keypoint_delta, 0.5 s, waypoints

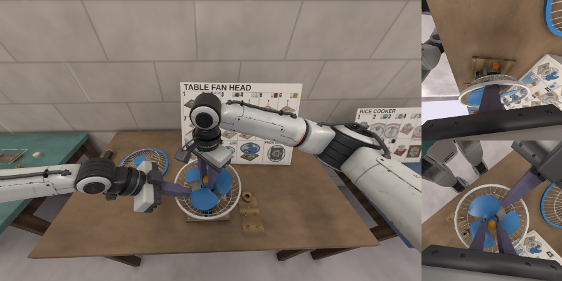R -11 415 259, -1 100 0, -73 -1 69, 27. L -85 457 231, 63 74 23, -34 0 94, 0. Base. Camera 572, 0 68 73, 100 0 0

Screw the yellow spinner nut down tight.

R500503500475500473527501526 L500500501498500503501500495 B500500500
